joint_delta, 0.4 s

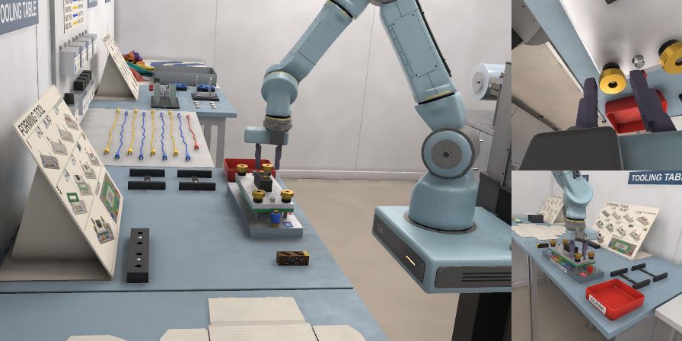R joints 36 24 20 124 -24 40 -97, 437 -142 90, 0 0 -100, 98 -18 0, 35. Torso joints 511. Base. Camera 748 1255 480, -18 -94 -27, -98 17 7

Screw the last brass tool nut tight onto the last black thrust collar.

R611531628481391535048500 B500500500
